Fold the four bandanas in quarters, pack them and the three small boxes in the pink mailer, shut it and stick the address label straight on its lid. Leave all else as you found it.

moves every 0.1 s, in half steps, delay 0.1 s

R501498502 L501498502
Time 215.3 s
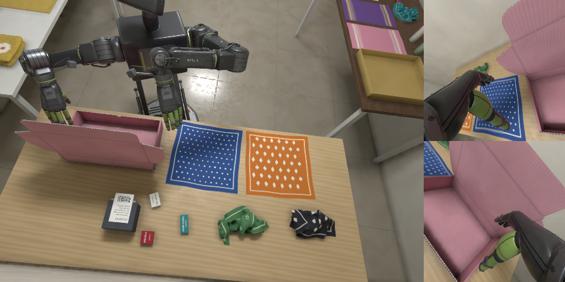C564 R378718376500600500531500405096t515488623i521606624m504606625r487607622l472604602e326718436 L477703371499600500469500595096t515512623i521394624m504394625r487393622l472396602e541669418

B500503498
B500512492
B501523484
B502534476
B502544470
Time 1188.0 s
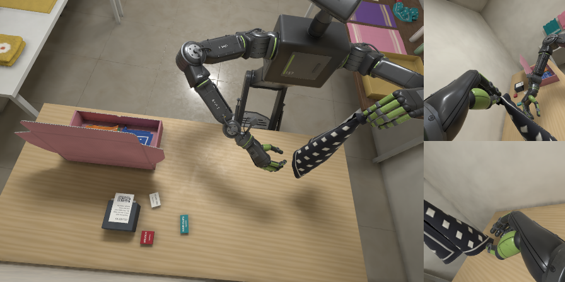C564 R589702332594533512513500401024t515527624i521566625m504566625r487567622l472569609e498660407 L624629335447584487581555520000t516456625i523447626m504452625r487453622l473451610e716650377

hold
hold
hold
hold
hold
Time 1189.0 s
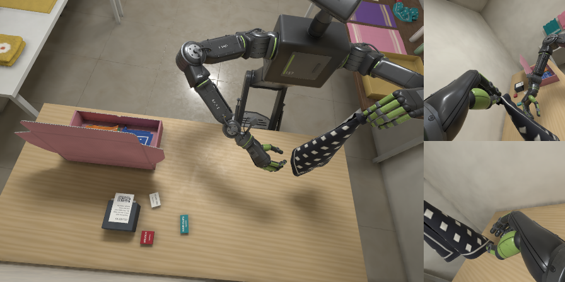C564 R589702332594533512513500401024t515527624i521566625m504566625r487567622l472569609e498660407 L624629335447584487581555520000t516456625i523447626m504452625r487453622l473451610e716650377

hold
hold
hold
hold
hold
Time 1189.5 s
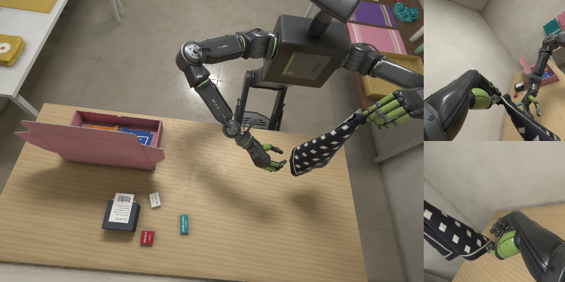C564 R589702332594533512513500401024t515527624i521566625m504566625r487567622l472569609e498660407 L624629335447584487581555520000t516456625i523447626m504452625r487453622l473451610e716650377

hold
hold
hold
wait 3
R496500505500506500500t500493500i500507500m500507500r500507500l500507500 L502494499
R490502508500514500500t500491500i500509500m500509500r500509500l500509500 L502492495
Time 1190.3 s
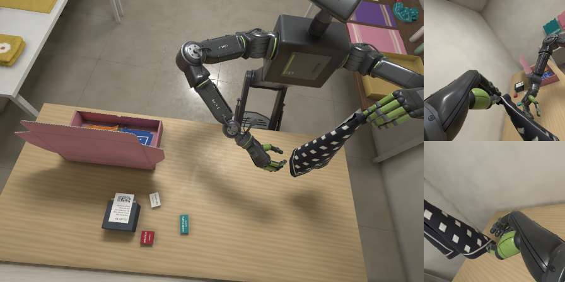C564 R589702333594533511511500401026t515526624i521568625m504568625r487568622l472570609e498661408 L625629335447584487581555520000t516456625i523447626m504452625r487453622l473451610e716650377

R485504510500524500500 L500490491
R483506514500530500500 L498490488
R482506517500532500500 L498488488
R484506516500532500500 L499488487
R490504515498532501500 L502490487
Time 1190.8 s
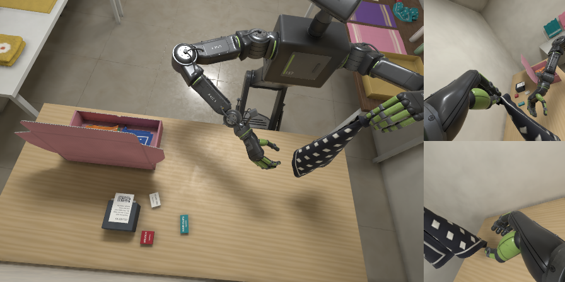C564 R585704335594533488487501401041t515519624i521575625m504575625r487576622l472578609e492673417 L624627331447584487581555520000t516456625i523447626m504452625r487453622l473451610e713649376

R495500512497530502500 L501492490
R500498512488524502500 L501490490
R503498514477516504500 L501490490
R505498518471512505500 L501492490
R508498518472512507500 L502492492
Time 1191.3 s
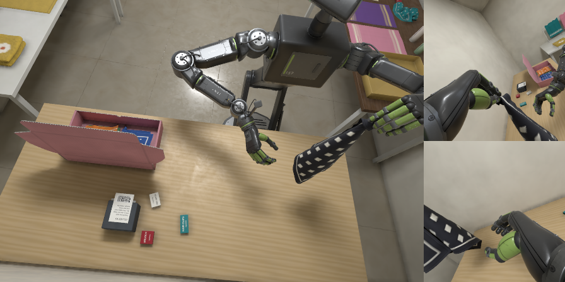C564 R583705337587533464466489407042t515518624i521575625m504575625r487576622l472578609e490688424 L624625328447584487581555520000t516456625i523447626m504452625r487453622l473451610e710647375

R509498520472512507500 L501492493
R510498522470512508500e508532502 L501492493
R512498521470512508500 L501494493
R512498521472510507500 L502494495
R512498521472510507500 L503492494
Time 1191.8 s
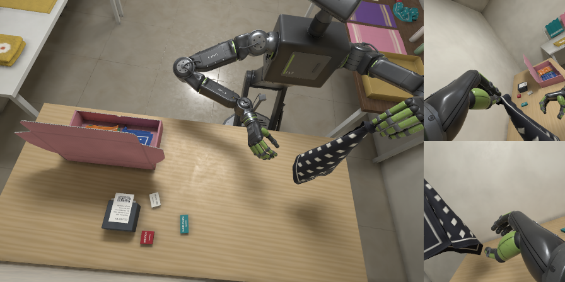C564 R585704342579525444456459420042t515518624i521575625m504575625r487576622l472578609e493700426 L624623325447584487581555520000t516456625i523447626m504452625r487453622l473451610e707646373

R513498520472512507500 L502492495
R513498520472512507500 L500494496
R512500518470512508500 L500494496
R513500516470512508500 L502494495
R513498516472510507500 L503494496
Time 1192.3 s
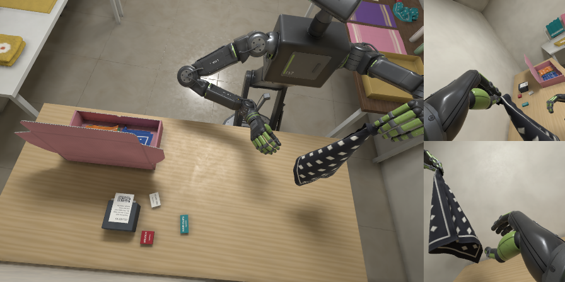C564 R587704345571514431451439438042t515518624i521575625m504575625r487576622l472578609e496709426 L623622323446583487581555520000t516456625i523447626m504452625r487453622l473451610e705645373

R513498511472510507500e521532488 L502494499
R514500508472512507500e524532485 L500494500
R515500506472512507500 L500496500
R514498504472512507500
R515498503470510508500 L503498501
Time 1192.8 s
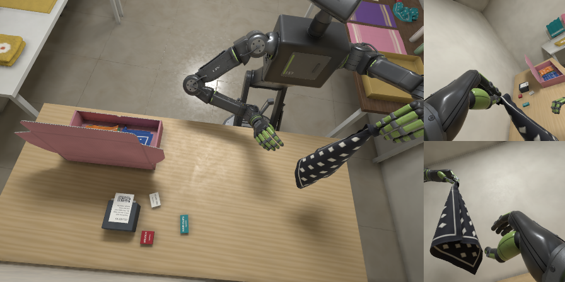C564 R590703347561496421450421465042t515518624i521575625m504575625r487576622l472578609e504720422 L623621321447584487581555520000t516456625i523447626m504452625r487453622l473451610e703645373

R518498504470510508500 L502496499
R520498503472512507500
R521498500471512505500
R522498499472512507500 L501498502
R525496500472512507500
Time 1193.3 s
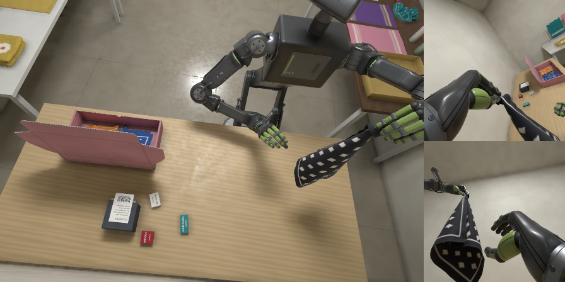C564 R594703346554479418453412491042t515518624i521575625m504575625r487576622l472578609e511726419 L623621321447584487581555520000t516456625i523447626m504452625r487453622l473451610e703644372

R527496499472510507500 L501496502
R527496499472510507500 L501496502
R529496498472512507500
R529498498472512507500 L501498502
R529496495472512507500 L500498500
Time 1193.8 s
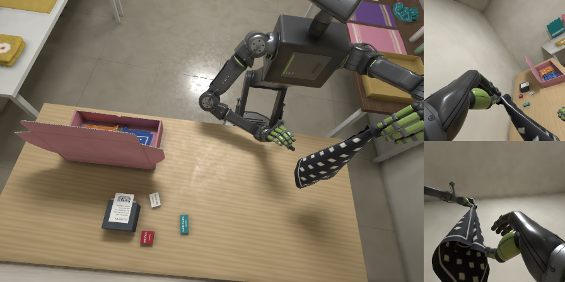C564 R601701346546460421459411521042t515518624i521575625m504575625r487576622l472578609e521732412 L624621321446583487581555520000t516456625i523447626m504452625r487453622l473451610e702644372

R531496494472512507500
R531496494472512507500
R529494495473510508500
R523496496479508507500
R516496496486506503500
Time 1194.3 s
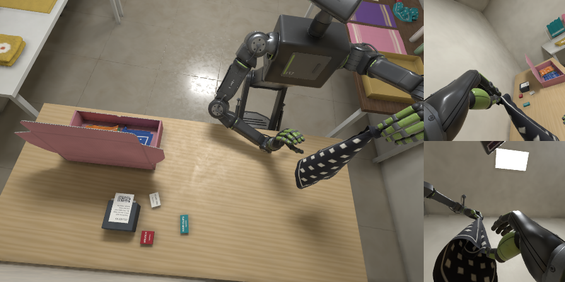C564 R609700344541443429469418548042t515518624i521575625m504575625r487576622l472578609e533733404 L624621320446583487581555520000t516456625i523447626m504452625r487453622l473451610e702644372

hold
R501496502
R499498503500500500500
hold
R499498503
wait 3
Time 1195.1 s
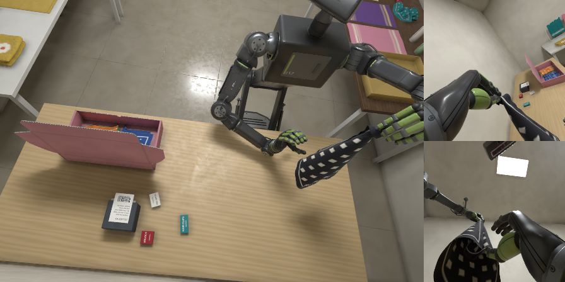C564 R611700343540440430470420552042t515518624i521575625m504575625r487576622l472578609e536733402 L624621320446583487581555520000t516456625i523447626m504452625r487453622l473451610e702644372

hold
R497498502 L497496504
L496498505
hold
hold
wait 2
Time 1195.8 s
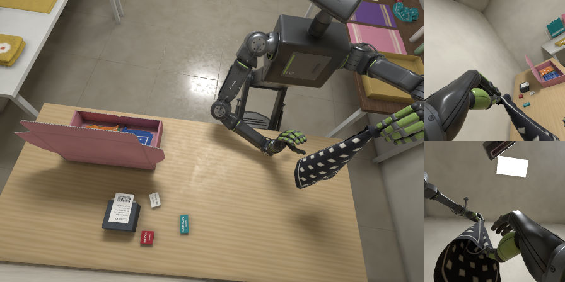C564 R610700343540440430470420552042t515518624i521575625m504575625r487576622l472578609e535733402 L623621320446583487581555520000t516456625i523447626m504452625r487453622l473451610e702644372

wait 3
R502494499
R505490493
R509486488500498500500
R511486487
R510486485500498500500
